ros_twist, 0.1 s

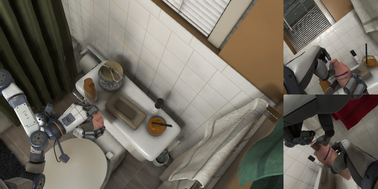R 498 -203 459, 94 -29 -18, -29 -96 4, 61, tips 16 11 124, 21 86 125, 4 88 125, -13 87 121, -27 82 109. L 491 -195 539, 73 -10 -68, -67 6 -74, 5, tips 18 -33 106, 18 -62 108, 6 -43 75, -10 -40 67, -22 -39 60. Camera 281 -468 1505, 38 19 -91, 68 -72 13

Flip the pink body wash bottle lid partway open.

right_twist: {linear: {x: 0.000, y: 0.000, z: 0.000}, angular: {x: 0.00, y: 0.00, z: 0.00}}
right_gripper: {position: 0.046}
right_thumb: {thumb_x: 0.000, thumb_y: 0.000, thumb_z: 0.000}
right_index: {index_x: 0.000, index_y: 0.000, index_z: 0.000}
right_middle: {middle_x: 0.000, middle_y: 0.000, middle_z: 0.000}
right_ring: {ring_x: 0.000, ring_y: 0.000, ring_z: 0.000}
right_little: {little_x: 0.000, little_y: 0.000, little_z: 0.000}
left_twist: {linear: {x: 0.009, y: -0.002, z: 0.000}, angular: {x: 0.00, y: 0.00, z: 0.00}}
left_gripper: {position: 0.005}
left_thumb: {thumb_x: 0.000, thumb_y: 0.000, thumb_z: 0.000}
left_index: {index_x: 0.000, index_y: 0.000, index_z: 0.000}
left_middle: {middle_x: 0.000, middle_y: 0.000, middle_z: 0.000}
left_ring: {ring_x: 0.000, ring_y: 0.000, ring_z: 0.000}
left_little: {little_x: 0.000, little_y: 0.000, little_z: 0.000}
